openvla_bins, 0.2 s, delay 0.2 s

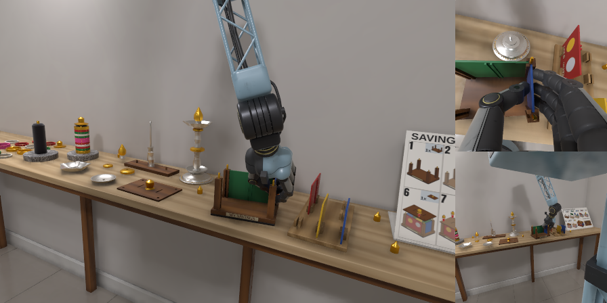R 130 102 794, 23 63 75, 94 4 -33, 0, tips 0 -13 175, 30 9 178, 0 9 178, -30 9 178. Base. Camera 363, 6 -97 -23

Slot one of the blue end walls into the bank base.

128 128 128 128 128 128 4 128 122 130 128 132 129 128 132 129 128 131 129 128 128 128
